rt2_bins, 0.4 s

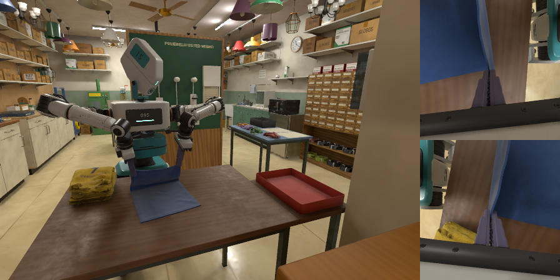R 372 -121 908, -32 17 -93, 94 -2 -33, 3. L 390 105 924, -33 -7 -94, -94 2 33, 3. Base. Camera 1370 -261 1306, -85 48 -24, 49 87 0

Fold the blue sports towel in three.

0 146 128 116 127 144 128 252 148 128 113 127 144 129 248 128 128 128
